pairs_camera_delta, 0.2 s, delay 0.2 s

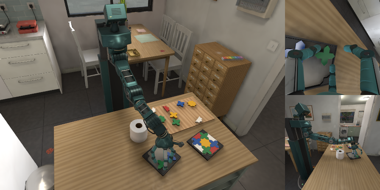R 111 357 914, -2 99 12, -85 5 -52, 73, tips 0 -45 152, 38 22 152, -39 23 153. Base. Camera 908, 3 -77 -64

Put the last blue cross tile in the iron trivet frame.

position x=+0 y=-3 z=-3 grip=+1 thumb thumb_x=+0 thumb_y=+0 thumb_z=+0 index index_x=+0 index_y=+0 index_z=+0 middle middle_x=+0 middle_y=+0 middle_z=+0 | base forward=+0 left=+0 turn_left=+0.0
